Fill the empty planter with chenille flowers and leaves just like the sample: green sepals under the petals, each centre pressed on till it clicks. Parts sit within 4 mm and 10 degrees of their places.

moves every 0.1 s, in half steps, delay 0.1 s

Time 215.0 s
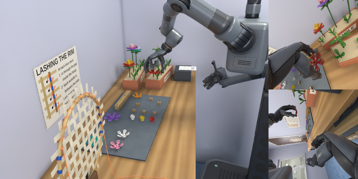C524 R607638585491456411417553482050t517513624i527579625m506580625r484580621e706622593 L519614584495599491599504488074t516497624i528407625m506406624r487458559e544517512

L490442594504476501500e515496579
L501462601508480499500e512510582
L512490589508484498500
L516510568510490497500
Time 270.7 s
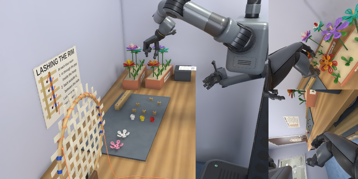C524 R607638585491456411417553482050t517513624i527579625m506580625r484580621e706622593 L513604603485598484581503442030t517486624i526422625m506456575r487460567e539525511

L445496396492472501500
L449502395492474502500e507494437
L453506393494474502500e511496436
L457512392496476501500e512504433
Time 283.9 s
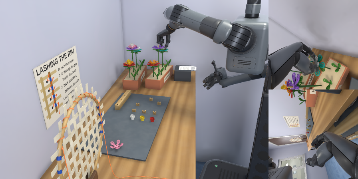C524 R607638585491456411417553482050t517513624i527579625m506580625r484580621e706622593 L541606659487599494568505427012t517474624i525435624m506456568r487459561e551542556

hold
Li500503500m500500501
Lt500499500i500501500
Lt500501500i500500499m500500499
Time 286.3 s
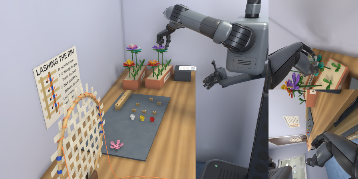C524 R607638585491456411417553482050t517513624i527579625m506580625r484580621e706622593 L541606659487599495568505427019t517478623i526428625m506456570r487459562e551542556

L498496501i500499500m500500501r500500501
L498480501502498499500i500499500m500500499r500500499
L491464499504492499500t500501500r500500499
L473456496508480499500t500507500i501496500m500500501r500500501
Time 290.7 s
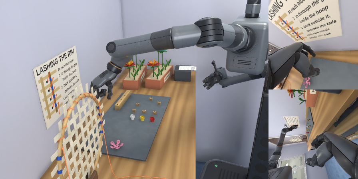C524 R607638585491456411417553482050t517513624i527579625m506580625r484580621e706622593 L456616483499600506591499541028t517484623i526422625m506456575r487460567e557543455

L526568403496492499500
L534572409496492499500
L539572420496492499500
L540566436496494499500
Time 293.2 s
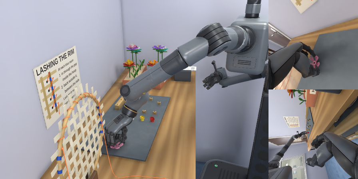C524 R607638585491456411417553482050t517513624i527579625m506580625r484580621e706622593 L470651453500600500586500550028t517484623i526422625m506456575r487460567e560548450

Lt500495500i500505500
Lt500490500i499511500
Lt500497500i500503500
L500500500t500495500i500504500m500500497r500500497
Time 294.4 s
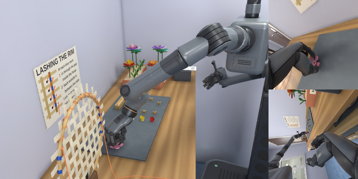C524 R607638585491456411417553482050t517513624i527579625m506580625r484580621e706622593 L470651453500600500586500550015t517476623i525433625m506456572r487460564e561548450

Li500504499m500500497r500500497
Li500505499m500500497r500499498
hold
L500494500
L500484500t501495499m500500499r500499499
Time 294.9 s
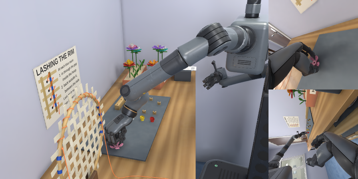C524 R607638585491456411417553482050t517513624i527579625m506580625r484580621e706622593 L470651453500600500586500550015t517476623i525433625m506456568r487459561e560548450

L500470500501500497500
L500458500
L494456508501504489500
L487464523502512474500
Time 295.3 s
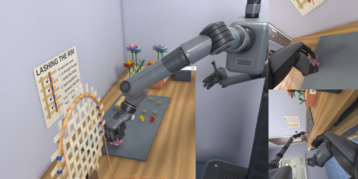C524 R607638585491456411417553482050t517513624i527579625m506580625r484580621e706622593 L470645453501600501586499550014t517475623i525433625m506456567r487458560e563547449

L481466550506520467500
L480460580510524465500e458500533
L486454599509526470500
L495452609510524478500
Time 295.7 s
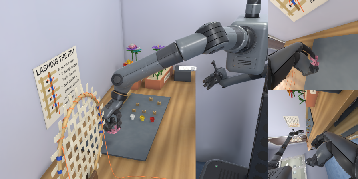C524 R606638585491456411417553482050t517513624i527579625m506580625r484580621e706622593 L467635467526596504590474535014t517475623i525433625m506456567r487458560e556547455

L505456608510522484500
L508458609509520489500
L512462610508520493500
L514462609509518495500
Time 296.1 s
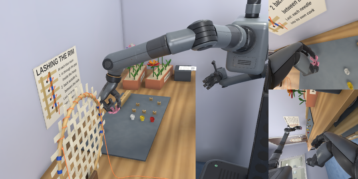C524 R607638585491456411417553482050t517513624i527579625m506580625r484580621e706622593 L468626488537593504591463520014t517475623i525433625m506456567r487458560e552546459

L519462610508518498500
L521462611506518500500e485486524
L525462610506516500500e483486526
L527462609507516502500e483488526
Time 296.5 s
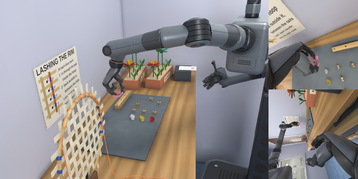C524 R607638585491456411417553482050t517513624i527579625m506580625r484580621e706622593 L473617515539592504592461503014t517475623i525433625m506456567r487458560e548543464

L526466607505518503500e484488528
L529466608506518504500e481488533
L531466608506516504500e482488535
L533466609506516506500e481484540
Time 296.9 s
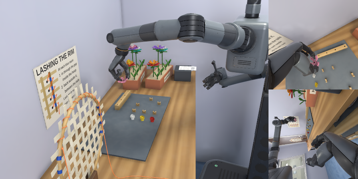C524 R606638585491456411417553482050t517513624i527579625m506580625r484580621e706622593 L479609539537593502593464489014t517475623i525433625m506456567r487458560e544540472

L537466608504516507500e482486542
L538466605504516507500e481488546
L539468607504516507500
L539468607503518510500
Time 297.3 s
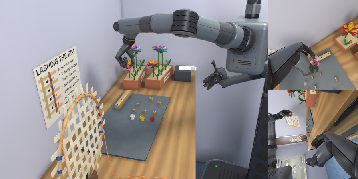C524 R607638585491456411417553482050t517513624i527579625m506580625r484580621e706622593 L487601563532595501592469477014t517475623i525433625m506456567r487458560e539537482

L543470606504518511500
L545470605504516511500
L546470605502516512500e492478568
L550472604502518512500e496478573
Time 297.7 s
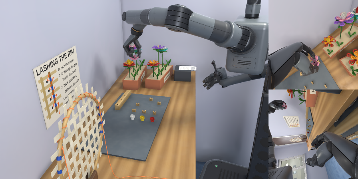C524 R607638585491456411417553482050t517513624i527579625m506580625r484580621e706622593 L495595586524597499591477464014t517475623i525433625m506456567r487458560e536534496

L552474603502518512500e499482574
L554474602502520514500e504482577
L558474601500520515500
L561476598501520516500
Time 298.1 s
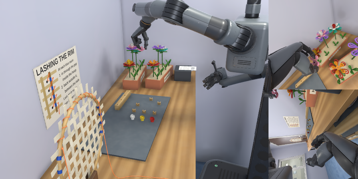C524 R607638585491456411417553482050t517513624i527579625m506580625r484580621e706622593 L505590606515599497587485453014t517475623i525433625m506456567r487458560e536530508

L567480596500522519500
L574486594499524521500
L574494579499524521500
L571502557499524521500
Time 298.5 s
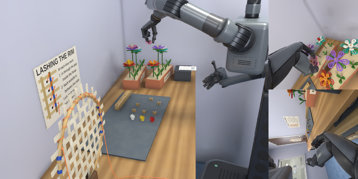C524 R607638585491456411417553482050t517513624i527579625m506580625r484580621e706622593 L519586628501600494579496439014t517475623i525433625m506456567r487458560e540527526

L557508532498520520500
L535514510498516513500
L516512499501510508500
hold
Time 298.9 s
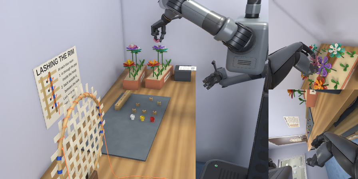C524 R607638585491456411417553482050t517513624i527579625m506580625r484580621e706622593 L531588636485599493568505427014t517475623i525433625m506456567r487458560e544525534

L500500500500500500500
hold
L502500499
hold
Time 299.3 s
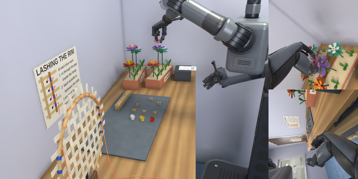C524 R607638585491456411417553482050t517513624i527579625m506580625r484580621e706622593 L531588636484599493568506427014t517475623i525433625m506456567r487458560e544525534

hold
hold
hold
hold
L501508502499500498500
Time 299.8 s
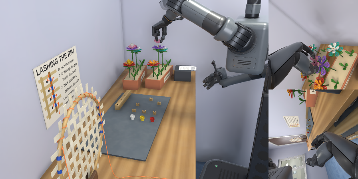C524 R607638585491456411417553482050t517513624i527579625m506580625r484580621e706622593 L531588636484599493568506427014t517475623i525433625m506456567r487458560e544525534

L503516503501500496500
hold
L500504500
L500500500
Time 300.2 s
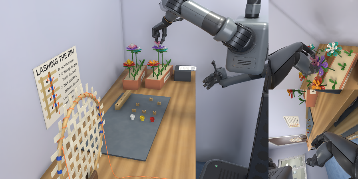C524 R606638585491456411417553482050t517513624i527579625m506580625r484580621e706622593 L532590637486599494568505427014t517475623i525433625m506456567r487458560e544526534

hold
hold
L500502500
hold
L499504498
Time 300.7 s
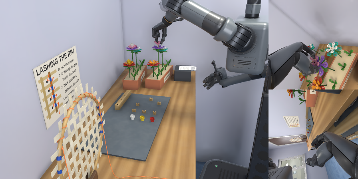C524 R607638585491456411417553482050t517513624i527579625m506580625r484580621e706622593 L532590637486599494568505427014t517475623i525433625m506456567r487458560e544526534

hold
L500504500
L500504500
L500504500
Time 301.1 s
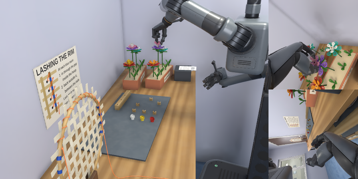C524 R607638585491456411417553482050t517513624i527579625m506580625r484580621e706622593 L532591636486599494568505427014t517475623i525433625m506456567r487458560e544526534

L500504500
L500508500
L499510498
L499510498
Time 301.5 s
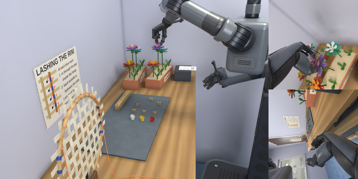C524 R607638585491456411417553482050t517513624i527579625m506580625r484580621e706622593 L532593636486599494568505427014t517475623i525433625m506456567r487458560e544527534

L497508499
L497508499
L500510500
L500508500
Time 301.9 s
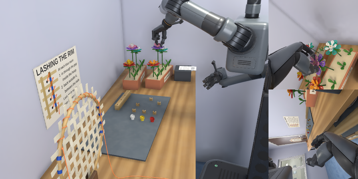C524 R607638585491456411417553482050t517513624i527579625m506580625r484580621e706622593 L531595636486599494568505427014t517475623i525433625m506456567r487458560e543527534

L500504500
L500500500
hold
hold
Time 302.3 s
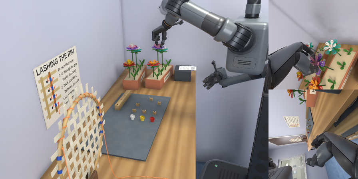C524 R607638585491456411417553482050t517513624i527579625m506580625r484580621e706622593 L531595636486599494568505427014t517475623i525433625m506456567r487458560e543528535

hold
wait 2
Lt500497500i500503500
Lt500499500i500501500
Lt500501500i500499500
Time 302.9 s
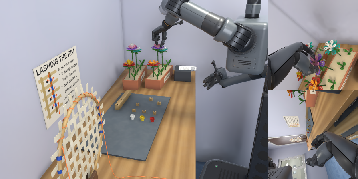C524 R607638585491456411417553482050t517513624i527579625m506580625r484580621e706622593 L531595636486599494568505427014t517475623i525433625m506456567r487458560e543528535

Lt500501500i500499500
Lt500502500i500498500
Lt500503500i500497500
Lt500507500i500493500m500500501r500500501
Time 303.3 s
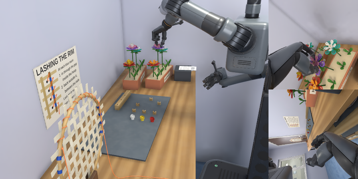C524 R607638585491456411417553482050t517513624i527579625m506580625r484580621e706622593 L531595636486599494568505427016t517477623i525431625m506456567r487458560e543528535

Lt501507500i501492500m500500504r500501504
Lt501507500i501493500m500500506r500501505
Lt500506500i500495500m500500505r500501505
Lm500500504
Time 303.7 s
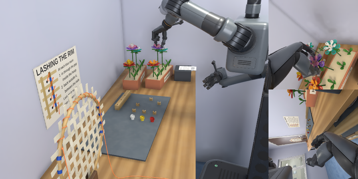C524 R607638585491456411417553482050t517513624i527579625m506580625r484580621e706622593 L531595636486599494568505427028t517484623i526423625m506456573r487459565e543528535

hold
Lt500500501r500500501
Lt500495500i500503500
Lt500493500i499505500m500500497r500500497
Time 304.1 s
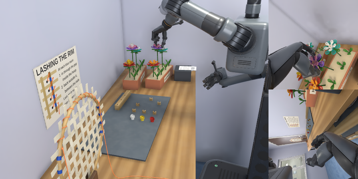C524 R607638585491456411417553482050t517513624i527579625m506580625r484580621e706622593 L531595636486599494568505427030t517486623i526422625m506456575r487460566e543528535

hold
Lt500495500i500504500m500500497
Lt500498500m500500497r500500497
L500496500t500498500
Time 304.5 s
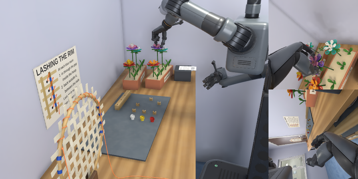C524 R607638585491456411417553482050t517513624i527579625m506580625r484580621e706622593 L531595636486599494568505427020t517479623i526428625m506456571r487459563e543528535

L500488500m500500499r500500499
L500478500t500502500i500498500m500500501r500500501
L499472498t500505500i501496500m500500505r500500505
L499476498
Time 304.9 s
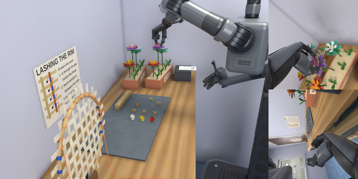C524 R607638585491456411417553482050t517513624i527579625m506580625r484580621e706622593 L531591636486599494568505427022t517480623i526427625m506456571r487460563e544526534

L500488500
hold
hold
L500496500
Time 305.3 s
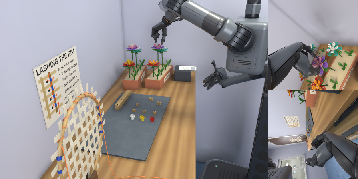C524 R607638585491456411417553482050t517513624i527579625m506580625r484580621e706622593 L531590636486599494568505427026t517483623i526425625m506456575r487459566e544526534

L500492500
hold
hold
hold
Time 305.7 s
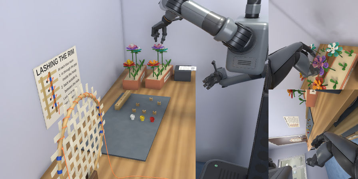C524 R607638585491456411417553482050t517513624i527579625m506580625r484580621e706622593 L531589636486599494568505427026t517483623i526425625m506456575r487459566e544526534

Li500498501m500500501
Lt500507502i501491502m500499510
Lt500517501i501484501m500488532
Lt500520500i502476498m500458546
Lt500521498i502478497m500445538
Lt500513498m500455517
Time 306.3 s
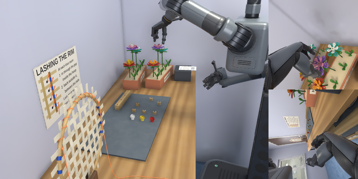C524 R607638585491456411417553482050t517513624i527579625m506580625r484580621e706622593 L531589636486599494568505427066t517500624i528403625m506433617r487459566e544526534

Lt500509498
Lm500487499
hold
hold
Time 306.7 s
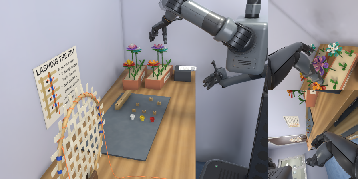C524 R607638585491456411417553482050t517513624i527579625m506580625r484580621e706622593 L531589636486599494568505427096t517512622i529394623m506399625r487459566e544526534

L498492494498492501500t500495501i499505501m500509500
L494486489496480499500t500489501i499511501m500512500
L491484478494472500500t500490501i499513501m500512500
L486486463492464501500t500488500i499513500m500511500
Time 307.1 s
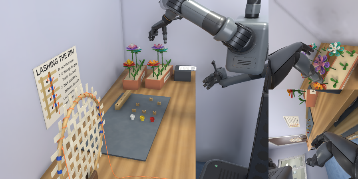C524 R607638585491456411417553482050t517513624i527579625m506580625r484580621e706622593 L530587634487599490575503434085t517504623i528402625m506403625r487459566e545524535

L478488438490456503500t500487500i499512500m500512500
L470494415489450504500t500487500i499512500m500512500
L467502399489450504500t500486500i499512500m500512500
L467512391491452505500t500488500i499512500m500512500
